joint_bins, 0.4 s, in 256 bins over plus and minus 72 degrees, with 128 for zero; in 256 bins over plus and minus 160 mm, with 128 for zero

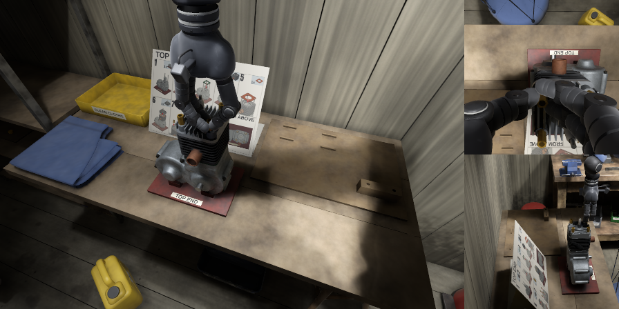R joints 130 9 -96 121 -68 34 127, 486 142 305, 0 1 -100, 18 98 1, 0, tips 0 -14 175, 15 2 174, -15 15 178. Torso joints 611. Base. Camera 133 14 606, 66 15 -74, 21 -98 0

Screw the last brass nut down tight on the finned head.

131 129 124 128 133 130 68 24 128 122 129 128 138 130 128 132 128 127 128 128 128
